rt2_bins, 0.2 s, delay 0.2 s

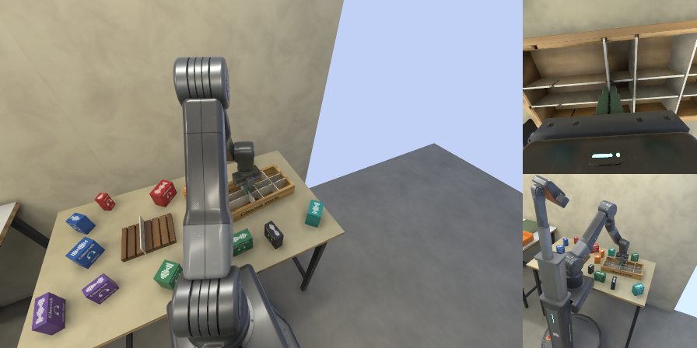R 487 -253 61, 0 1 -100, 8 -100 -1, 2. Base. Camera -94 -38 769, 64 -32 -70, -44 -90 0

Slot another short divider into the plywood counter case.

0 128 128 127 128 128 128 219 128 128 128
